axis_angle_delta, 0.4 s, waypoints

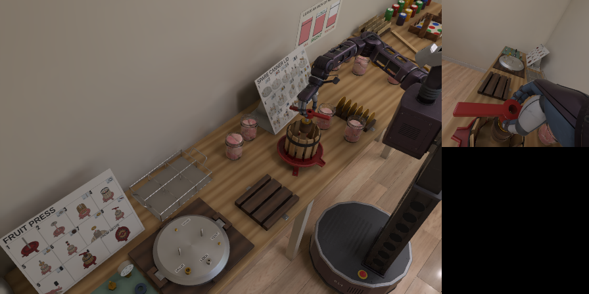R 420 123 284, -29 13 -95, 38 92 1, 31, tips 13 16 105, 20 60 105, 5 60 105, -8 36 47, -18 35 43. Base. Camera 9 1264 1331, 41 -54 -74, -79 -61 0

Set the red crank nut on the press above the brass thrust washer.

position: 0.3 0.0 -1.1; gripper: 1.8; thumb: 0.2 1.9 -0.4; index: -0.1 -1.0 -0.3; middle: -0.1 -0.8 -0.3; ring: 0.0 -0.1 0.0; little: 0.0 0.0 0.0
base: 0.0 0.0 0.0
